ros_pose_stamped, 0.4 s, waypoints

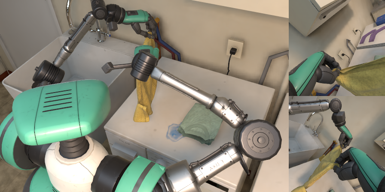R 414 5 1206, 30 17 -94, 81 47 35, 0, tips 16 48 121, 19 61 126, 4 55 124, -12 53 122, -28 55 109. L 592 79 1204, 24 -24 -94, -66 67 -34, 0, tips 15 -49 120, 22 -56 125, 3 -57 125, -12 -52 121, -27 -54 109. Base. Camera -197 -417 1831, 57 40 -71, 50 -86 -9
right_pose: {position: {x: 0.4144, y: 0.0048, z: 1.2065}, orientation: {x: 0.492, y: 0.853, z: 0.153, w: 0.087}}
right_gripper: {position: 0.0000}
right_thumb: {thumb_x: 0.0165, thumb_y: 0.0478, thumb_z: 0.1205}
right_index: {index_x: 0.0191, index_y: 0.0606, index_z: 0.1256}
right_middle: {middle_x: 0.0044, middle_y: 0.0547, middle_z: 0.1238}
right_ring: {ring_x: -0.0123, ring_y: 0.0528, ring_z: 0.1217}
right_little: {little_x: -0.0276, little_y: 0.0545, little_z: 0.1094}
left_pose: {position: {x: 0.5918, y: 0.0790, z: 1.2037}, orientation: {x: -0.373, y: 0.911, z: -0.162, w: 0.067}}
left_gripper: {position: 0.0000}
left_thumb: {thumb_x: 0.0146, thumb_y: -0.0491, thumb_z: 0.1204}
left_index: {index_x: 0.0215, index_y: -0.0564, index_z: 0.1247}
left_middle: {middle_x: 0.0032, middle_y: -0.0572, middle_z: 0.1247}
left_ring: {ring_x: -0.0124, ring_y: -0.0524, ring_z: 0.1213}
left_little: {little_x: -0.0273, little_y: -0.0543, little_z: 0.1094}
base: {forward: 0.0000, left: 0.0000, turn_left: 0.000}

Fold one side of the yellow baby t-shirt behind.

right_pose: {position: {x: 0.4139, y: 0.0048, z: 1.2060}, orientation: {x: 0.492, y: 0.853, z: 0.153, w: 0.088}}
right_thumb: {thumb_x: 0.0188, thumb_y: 0.0694, thumb_z: 0.1086}
right_index: {index_x: 0.0195, index_y: 0.0400, index_z: 0.1174}
right_middle: {middle_x: 0.0048, middle_y: 0.0486, middle_z: 0.1207}
right_ring: {ring_x: -0.0123, ring_y: 0.0527, ring_z: 0.1217}
right_little: {little_x: -0.0274, little_y: 0.0554, little_z: 0.1094}
left_pose: {position: {x: 0.5919, y: 0.0790, z: 1.2037}, orientation: {x: -0.374, y: 0.911, z: -0.162, w: 0.067}}
left_thumb: {thumb_x: 0.0185, thumb_y: -0.0693, thumb_z: 0.1087}
left_index: {index_x: 0.0204, index_y: -0.0406, index_z: 0.1177}
left_middle: {middle_x: 0.0042, middle_y: -0.0491, middle_z: 0.1210}
left_ring: {ring_x: -0.0124, ring_y: -0.0531, ring_z: 0.1212}
left_little: {little_x: -0.0272, little_y: -0.0543, little_z: 0.1094}
base: {forward: 0.0002, left: 0.0004, turn_left: 0.000}
